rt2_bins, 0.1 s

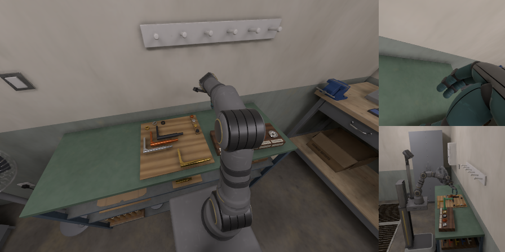R 540 -159 244, -1 -8 -100, 59 -81 6, 50, tips 12 8 104, 18 70 105, 4 70 105. Base. Camera 16 138 688, 65 -18 -73, -26 -97 0

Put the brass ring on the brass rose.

0 129 131 128 127 128 129 97 128 128 128 128 128 128 128 128 128 128 128 128
